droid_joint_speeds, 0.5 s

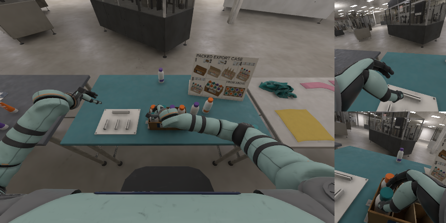R joints 46 21 -66 103 32 -82 131, 431 79 129, 10 54 -84, 99 -17 0, 39, tips 13 14 105, 20 65 106, 6 65 105. L joints 4 58 0 126 59 -84 111, 447 350 242, 39 -43 -82, -74 -67 0, 44, tips 13 -11 105, 20 -67 105, 5 -68 105. Torso joints 407. Base. Head 0 53. Camera 71 2 650, 59 0 -81, 0 -100 0

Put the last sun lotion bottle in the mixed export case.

[-0.13, 0.17, 0.27, 0.32, 0.15, -0.53, 0.33, 0.46, 0.000, -0.004, 0.000, 0.000, 0.005, 0.000, 0.000, 0.005, 0.000, 0.00, 0.00, 0.00, 0.00, 0.00, 0.00, 0.00, 0.45, 0.000, 0.000, 0.000, 0.000, 0.000, 0.000, 0.000, 0.000, 0.000, -0.001, 0.000, 0.000, 0.000, 0.00, 0.00]
